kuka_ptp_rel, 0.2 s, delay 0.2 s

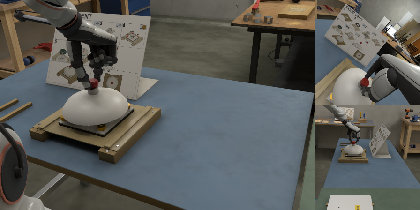R joints -28 6 121 -48 28 52, 573 223 162, 0 -1 -100, 100 4 0, 16, tips 20 40 177, 23 91 178, 10 64 99, -14 58 88, -31 58 80. Torso joints 519. Base. Camera -95 -347 526, 78 42 -47, 46 -89 -4

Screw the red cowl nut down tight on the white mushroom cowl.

GRIP(22.0)
SET_thumb({thumb_x -7.1, thumb_y -0.7, thumb_z 0.5})
SET_index({index_x 5.9, index_y -0.9, index_z 0.5})
